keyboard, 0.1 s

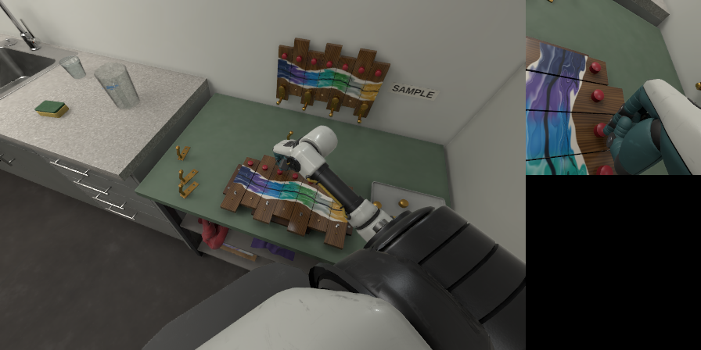R 64 621 480, 0 100 0, -64 0 77, 0, tips 21 44 80, 17 48 125, 6 44 74, -10 40 66, -22 39 60. Base. Head -31 54. Camera 685, 0 81 59, 100 0 0

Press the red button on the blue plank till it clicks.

> f4 w1
